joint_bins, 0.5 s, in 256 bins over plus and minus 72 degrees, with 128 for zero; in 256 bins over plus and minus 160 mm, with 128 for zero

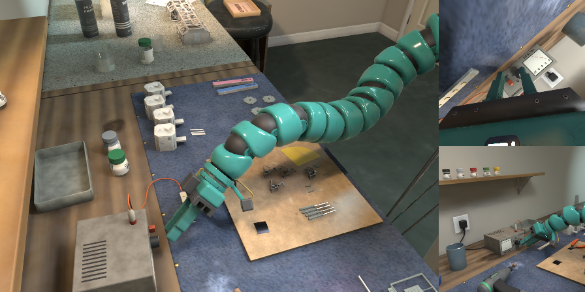R joints -18 17 -29 12 -24 -19 24, 531 497 34, 34 74 -58, -58 65 50, 33. Torso joints 646. Camera 251 844 620, 35 -68 -64, -89 -45 0

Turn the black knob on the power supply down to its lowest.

140 132 130 119 177 138 129 76 128
